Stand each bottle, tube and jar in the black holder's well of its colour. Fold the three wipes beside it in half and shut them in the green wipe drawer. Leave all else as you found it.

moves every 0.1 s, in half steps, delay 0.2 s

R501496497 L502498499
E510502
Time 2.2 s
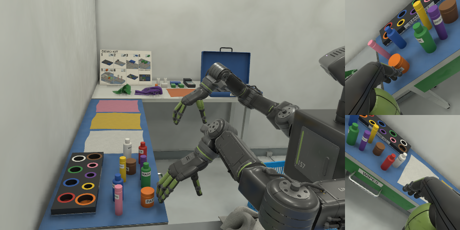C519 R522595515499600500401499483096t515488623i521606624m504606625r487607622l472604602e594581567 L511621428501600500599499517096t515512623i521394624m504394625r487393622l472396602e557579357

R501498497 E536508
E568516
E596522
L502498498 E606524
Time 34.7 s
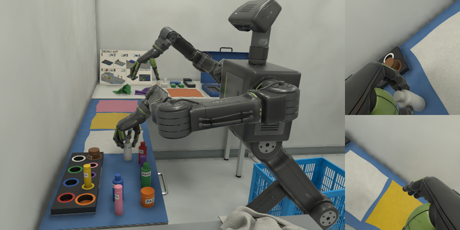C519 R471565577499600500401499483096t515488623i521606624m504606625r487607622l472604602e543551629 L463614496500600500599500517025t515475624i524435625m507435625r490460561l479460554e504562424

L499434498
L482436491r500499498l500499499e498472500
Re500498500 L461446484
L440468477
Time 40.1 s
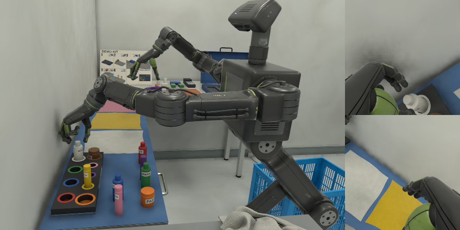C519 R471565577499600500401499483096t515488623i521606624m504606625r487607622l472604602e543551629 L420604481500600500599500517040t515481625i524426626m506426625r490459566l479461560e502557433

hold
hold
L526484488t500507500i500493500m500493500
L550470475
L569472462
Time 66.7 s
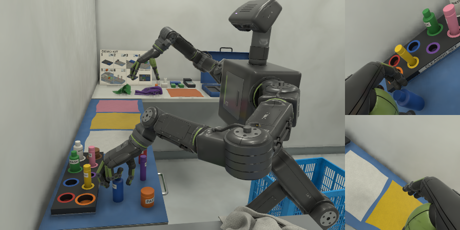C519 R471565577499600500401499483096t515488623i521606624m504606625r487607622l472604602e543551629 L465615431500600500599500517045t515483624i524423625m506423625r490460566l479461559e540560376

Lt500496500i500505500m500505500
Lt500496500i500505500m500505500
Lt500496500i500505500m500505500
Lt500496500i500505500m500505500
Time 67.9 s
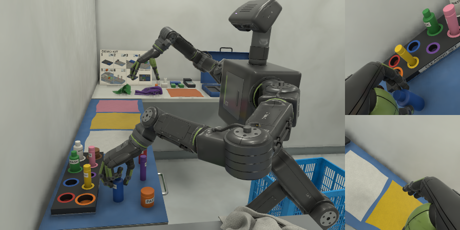C519 R471565577499600500401499483096t515488623i521606624m504606625r487607622l472604602e543551629 L465615431500600500599500517026t515474624i524434625m506434625r490460564l479461557e540560376

Lr500500497l500500498
Lt501491498r500500497l500500498
L502488499i500505499l500499498
L502470500t501490498r500499497l500499498
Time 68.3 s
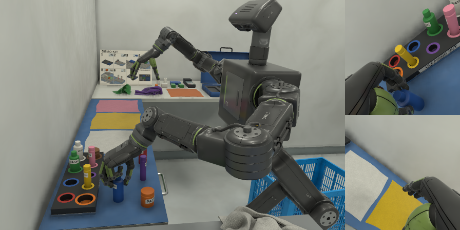C519 R471565577499600500401499483096t515488623i521606624m504606625r487607622l472604602e543551629 L465615431500600500599500517026t515475625i523434625m506434625r490460560l479461554e540560376

L502450500m500505498
L502434499l500499499
L502422499r499499499l500499499
L502412499
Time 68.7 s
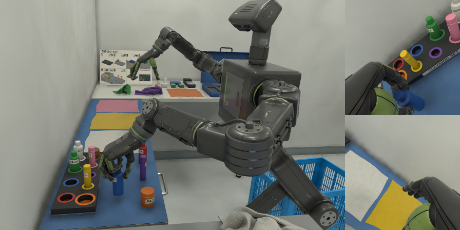C519 R471565577499600500401499483096t515488623i521606624m504606625r487607622l472604602e543551629 L465608431500600500599500517025t515474625i524434625m506434625r491459557l479460552e540558376

L489418503
L465436510t501489497i499506498r500498499l500499500
L440458518
L424480522
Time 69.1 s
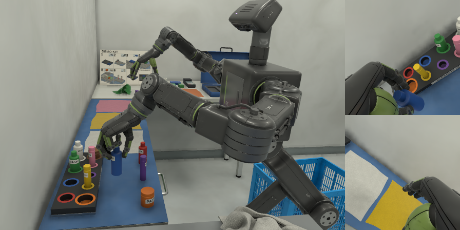C519 R471565577499600500401499483096t515488623i521606624m504606625r487607622l472604602e543551629 L463591431500600500599500517025t515474625i524434625m506434625r490458557l478459551e539551376

L416494524
L416498524
L416500522
L418500523
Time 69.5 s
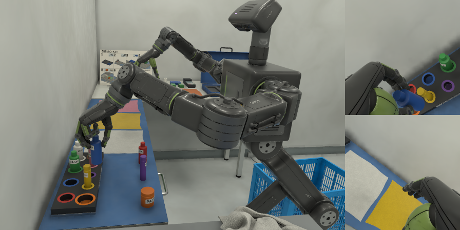C519 R471565577499600500401499483096t515488623i521606624m504606625r487607622l472604602e543551629 L446587436501600500599499517025t515474624i524435625m506434625r490457556l478458551e527549385

L427512519
L447532513
L467550506
L487556501
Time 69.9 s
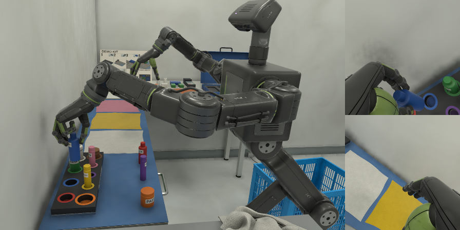C519 R471565577499600500401499483096t515488623i521606624m504606625r487607622l472604602e544551629 L429589441501600500599499517025t515474624i524435625m506434625r490457556l478458551e516549398

L500554498
L503546497
L502538499
L502528499
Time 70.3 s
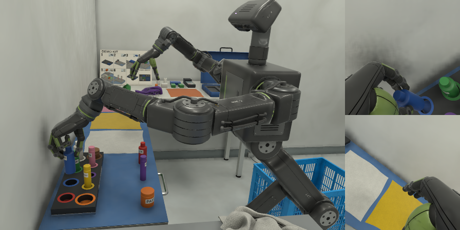C519 R471565577499600500401499483096t515488623i521606624m504606625r487607622l472604602e544551629 L426601441500600500599500517025t515474624i524435625m506434625r490457556l478458551e514554401

L502520499
hold
hold
hold
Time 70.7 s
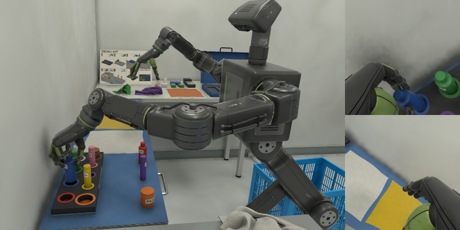C519 R471565577499600500401499483096t515488623i521606624m504606625r487607622l472604602e544551629 L426607441500600500599500517025t515474624i524435625m506434625r490457556l478458551e514558401

hold
L502500500
L502506500
L502510499
L502512499t502489498m499506498
L502514499
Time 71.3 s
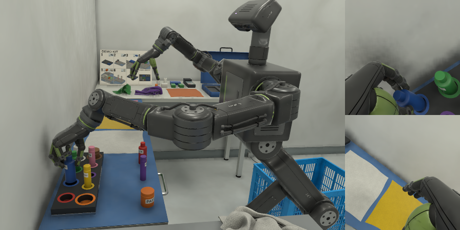C519 R471565577499600500401499483096t515488623i521606624m504606625r487607622l472604602e544551629 L426607442500600500599500517025t515474624i524435625m506434625r490457556l478458551e514558401

L502514499
L500512498
L500510498
L502508499
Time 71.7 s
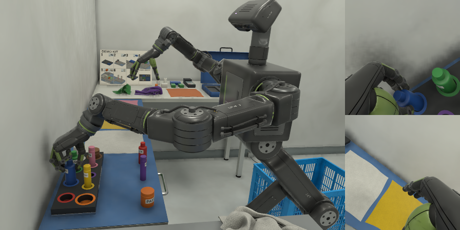C519 R471565577499600500401499483096t515488623i521606624m504606625r487607622l472604602e544551629 L426611442500600500599500517025t516475624i524435625m506435625r490457556l478458551e514560401

L502508499
hold
hold
Lt500491498i499504499m500503499
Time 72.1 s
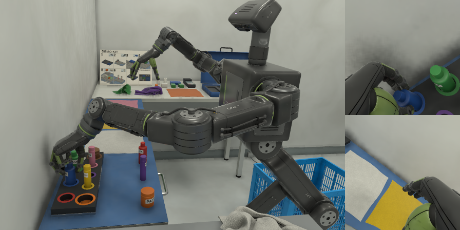C519 R471565577499600500401499483096t515488623i521606624m504606625r487607622l472604602e544551629 L426613442500600500599500517025t516475624i524435625m506435625r490457556l478458551e514561401

Lt500497500i500501500m500501500
Lt500501500i500499500m500499500
Lt500503500i500497500m500497500
Lt500505500i500495500m500495500
Lt500505500i500493500m500493500r500502503l501502503
Lt500503500i500495500r500501503l500501503
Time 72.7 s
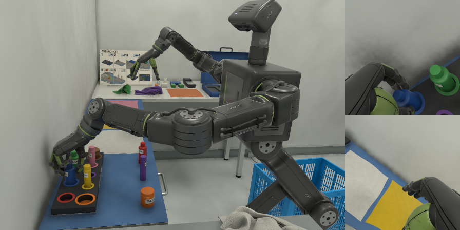C519 R471565577499600500401499483096t515488623i521606624m504606625r487607622l472604602e544551629 L426613442500600500599500517030t516477625i524432625m506432625r490457556l478458551e514561401

Lt500501500m501497500r500502506l500502505
Lr500501504l500501503
Lt500499500
Lr500500502l501500502
